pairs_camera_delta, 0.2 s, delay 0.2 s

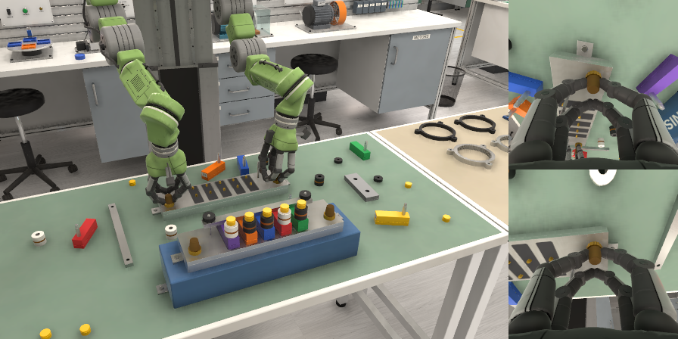R -218 64 1109, -8 73 68, -95 14 -27, 11, tips 17 -10 143, 18 17 144, -18 6 145, -18 -3 145. L 49 19 1181, -20 89 41, 51 45 -73, 13, tips 19 14 144, 18 -15 144, -18 -5 145, -18 4 144. Base. Camera 680, 0 -85 -52

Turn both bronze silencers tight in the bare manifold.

R: position x=+1 y=+2 z=+3 rotation rx=+0.1 ry=+7.0 rz=+3.7 grip=-11 thumb thumb_x=+1 thumb_y=+35 thumb_z=-26 index index_x=+0 index_y=-51 index_z=-42 middle middle_x=+0 middle_y=-51 middle_z=-55 ring ring_x=+0 ring_y=+50 ring_z=-58 | L: position x=+0 y=+0 z=+5 rotation rx=-0.4 ry=+7.5 rz=+4.1 grip=-13 thumb thumb_x=-2 thumb_y=-38 thumb_z=-27 index index_x=+3 index_y=+52 index_z=-50 middle middle_x=+0 middle_y=+50 middle_z=-53 ring ring_x=+0 ring_y=-49 ring_z=-53 | base forward=+0 left=+0 turn_left=+0.0
